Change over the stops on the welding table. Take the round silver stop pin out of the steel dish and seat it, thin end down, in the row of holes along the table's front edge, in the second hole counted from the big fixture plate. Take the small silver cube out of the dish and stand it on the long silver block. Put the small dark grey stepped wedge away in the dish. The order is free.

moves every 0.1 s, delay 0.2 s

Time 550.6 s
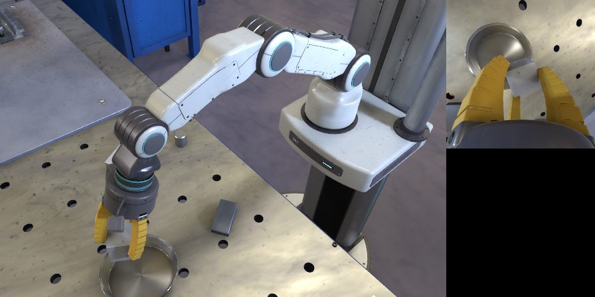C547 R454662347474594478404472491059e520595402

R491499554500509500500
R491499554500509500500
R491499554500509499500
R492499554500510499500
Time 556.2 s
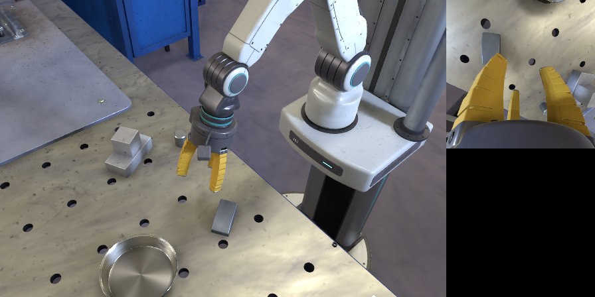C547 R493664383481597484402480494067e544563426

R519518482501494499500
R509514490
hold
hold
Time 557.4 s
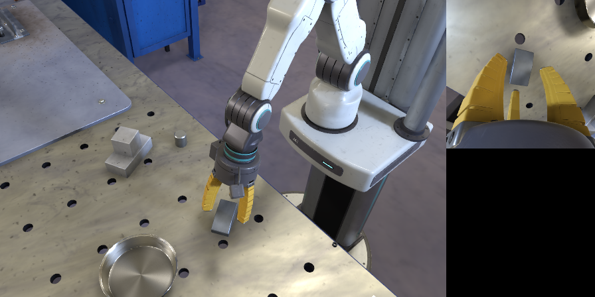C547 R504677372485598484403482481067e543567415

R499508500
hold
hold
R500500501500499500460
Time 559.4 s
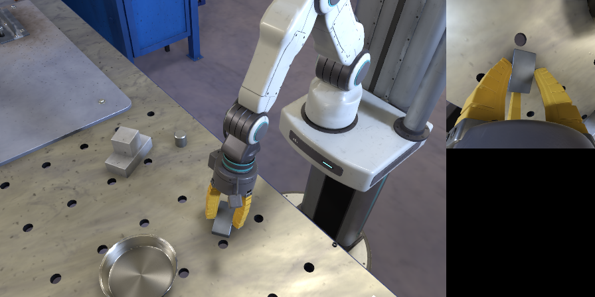C547 R503682371485598484404482481046e540571412

R475465481
R467475474500502500500
R462486471500502500500
R460494470499502500500
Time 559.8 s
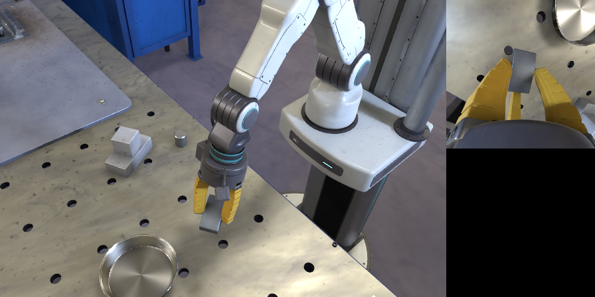C547 R496668365485598484403482481046e542569414

R460494470499502501500
R461493470
R462493470499501501500
R467494474
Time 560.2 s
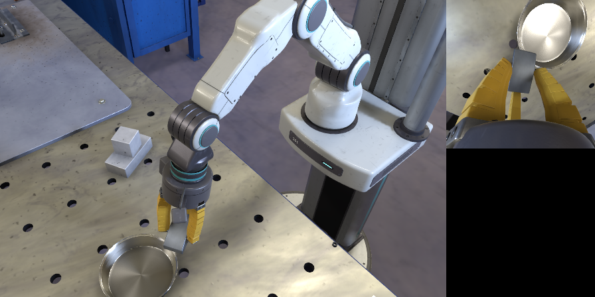C547 R479666352485598485403483484046e532579406

R473495479
R476495482498501502500
R480502486
R486511490
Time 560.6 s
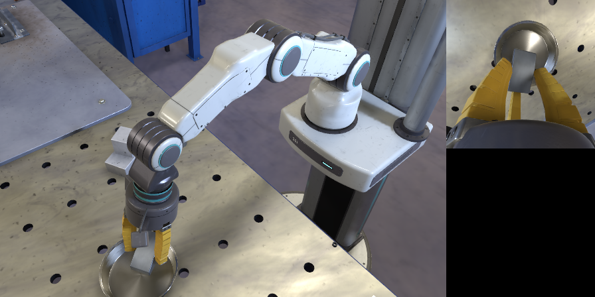C547 R466665342485598485403483485045e523595398

R492511495
hold
hold
hold
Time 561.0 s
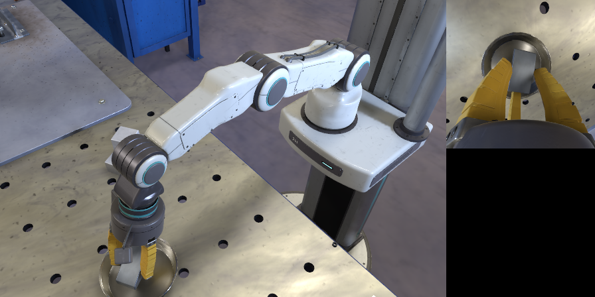C547 R461670338484598485403482486045e518608394

hold
hold
hold
hold
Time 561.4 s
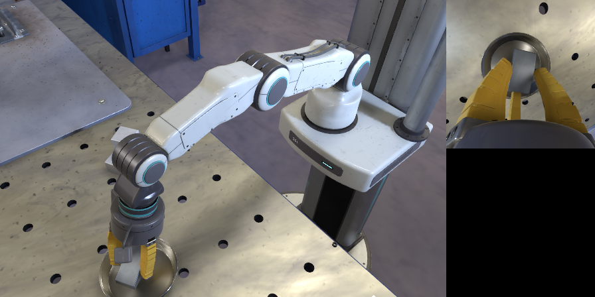C547 R461669338484597484403482486045e518608394

hold
R501504502
R502511502
R502516502
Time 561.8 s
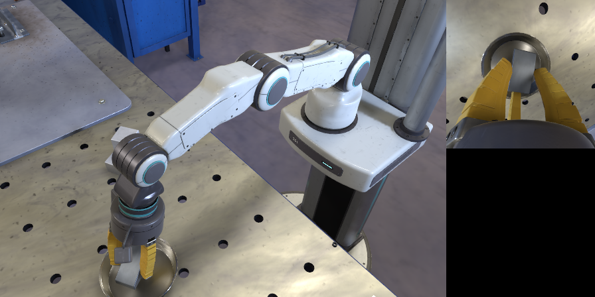C547 R461669338484597484403481486045e518608394

R501515501
R500512501
R500507502
R501503502
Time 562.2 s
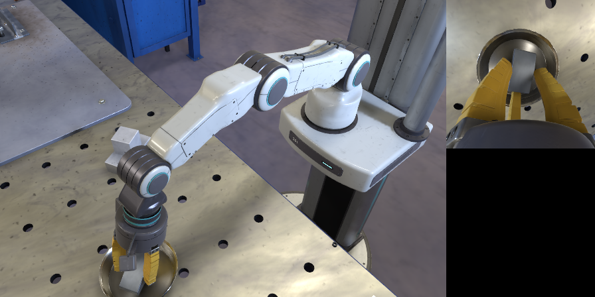C547 R461677338484597484403482486045e518608394

hold
hold
hold
R500500501500500500523
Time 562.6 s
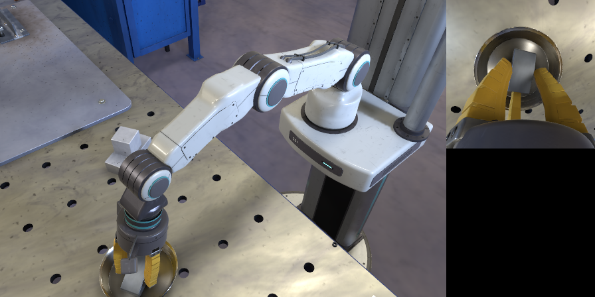C547 R461679338484597484403482486046e518609394

hold
R500499501
hold
hold
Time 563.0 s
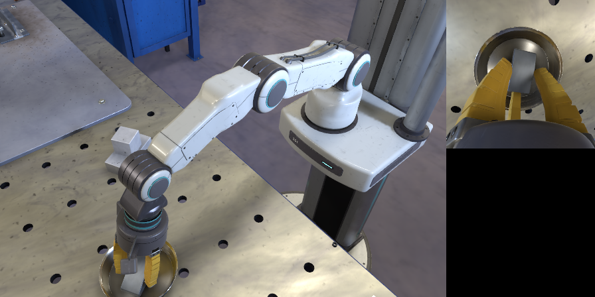C547 R461679338484597484403482486046e518609394

hold
hold
hold
hold
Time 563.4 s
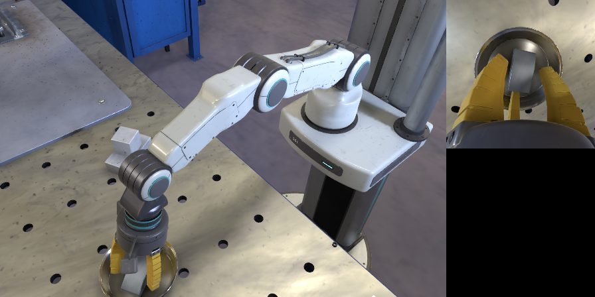C547 R461678338484597484403482486065e518609394

hold
hold
hold
hold
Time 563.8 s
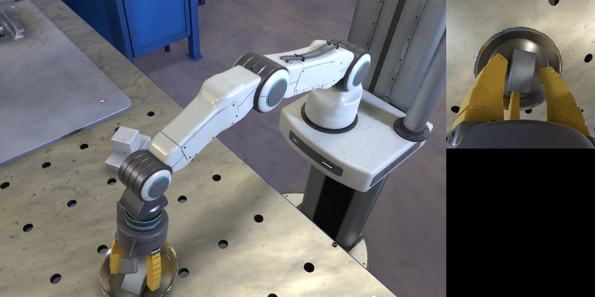C547 R461678338484597484403482486065e518609394

R500500501
hold
hold
R501487503
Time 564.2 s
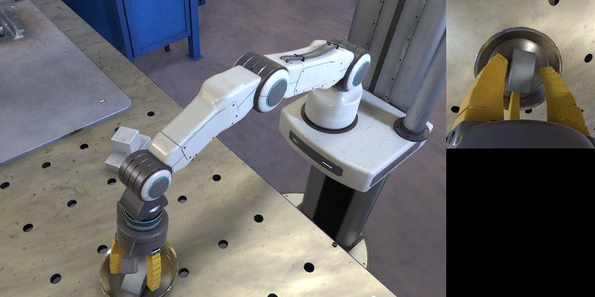C547 R461679338484597484403482486065e518609394

R503474505500500500503
R505462507
R507458508500500500513
R510457511
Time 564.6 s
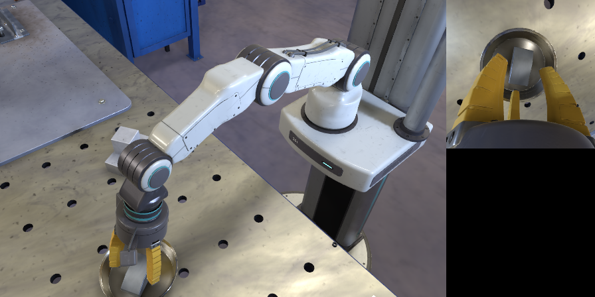C547 R462672339484597484403482486065e519606395

R512460513500500500510
R511466512
R509474510
R505486506
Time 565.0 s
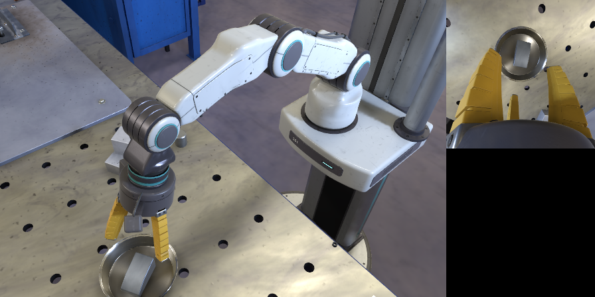C547 R466654343483597484403481486086e523593399

hold
hold
hold
hold
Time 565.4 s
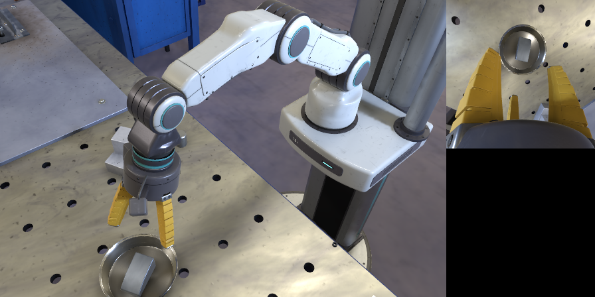C547 R468649345483597484403481486086e526588402

hold
hold
hold
hold
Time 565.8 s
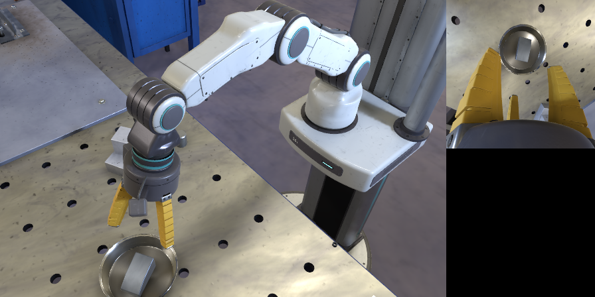C547 R468649345484597484403481486086e526588401

hold
hold
hold
hold
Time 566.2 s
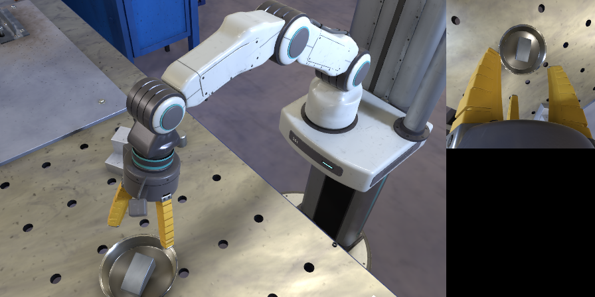C547 R468649345484597484403481486086e526589401

hold
hold
hold
hold
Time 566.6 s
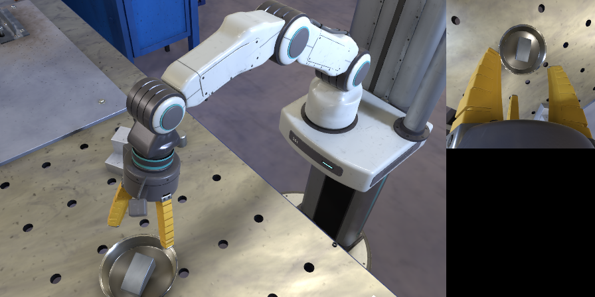C547 R468649345484597484403481486086e526589401

done
